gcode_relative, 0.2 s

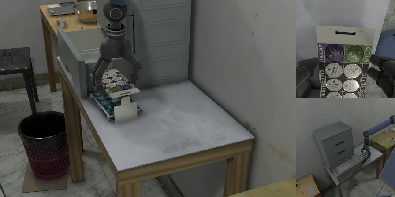R 645 -162 99, 0 7 -100, -100 -3 0, 100, tips 0 -65 176, 15 57 178, -15 57 178. Base. Camera 224 -1342 695, 37 81 -46, 91 -42 0

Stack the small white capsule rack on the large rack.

G91 G1 X0.1 Y0.5 Z-2.3 A0.5 B0.0 C0.0 S84.6
M100 (index) 0.0 1.0 0.0
M100 (middle) 0.0 1.0 0.0
